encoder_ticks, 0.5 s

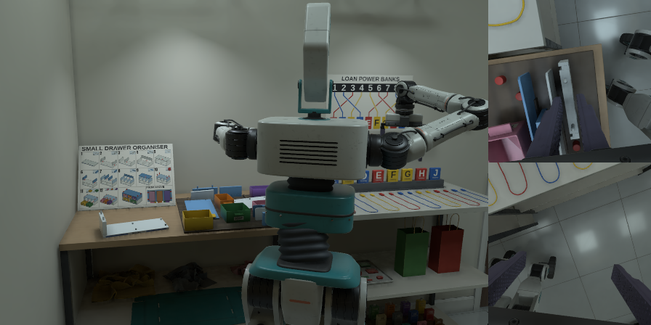R joints 127 57 -104 102 -67 103 -135, 420 -300 1138, 0 0 -100, 0 -100 0, 128. L joints 90 31 -96 119 -93 84 26, 357 84 928, 0 0 -100, -88 -48 0, 22. Torso joints 392. Base. Camera -1282 -139 1416, 95 26 -19, 26 -96 1
3490,2700,864,3207,1283,3217,509,128,3076,2397,953,3398,993,3008,2349,22,392,0,0,2048

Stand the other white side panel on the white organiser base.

3490,2700,862,3208,1283,3215,509,128,3053,2392,922,3389,956,2980,2350,0,393,0,0,2048
